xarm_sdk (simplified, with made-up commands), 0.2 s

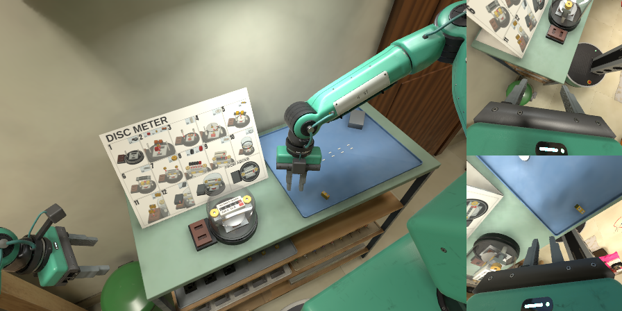R 436 -83 92, -21 14 -97, -57 -82 1, 22. L 483 437 156, 6 -50 -86, -99 -13 0, 71. Base. Camera 109 242 763, 59 -26 -76, -48 -87 -7
right.set_servo_cartesian([436.2, -82.9, 91.8, 179.7, 14.4, -34.7])
right.set_gripper_position(172)
left.set_servo_cartesian([482.9, 437.1, 156.0, 179.8, -30.4, -82.6])
left.set_gripper_position(549)
base.move(0.0, 0.0, 0.0)

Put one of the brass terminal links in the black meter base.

right.set_servo_cartesian([430.1, -97.8, 87.2, 179.9, 12.3, -28.2])
right.set_gripper_position(177)
left.set_servo_cartesian([482.7, 437.1, 156.2, 179.8, -30.3, -82.6])
left.set_gripper_position(547)
base.move(0.1, 0.0, 0.0)
